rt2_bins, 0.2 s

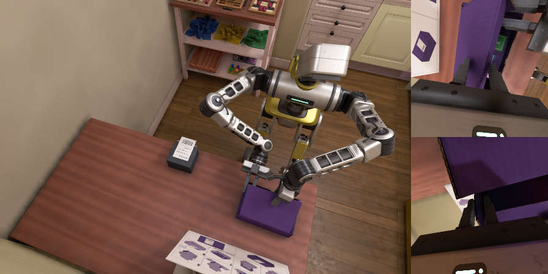R 533 -97 957, 94 -3 -35, 5 100 4, 18. L 545 12 1018, 22 -21 -95, -97 1 -23, 38. Base. Camera 951 -96 2059, -47 -21 -86, -36 93 -3

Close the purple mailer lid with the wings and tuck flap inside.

0 128 128 128 128 128 128 213 128 128 128 128 128 128 170 128 128 128
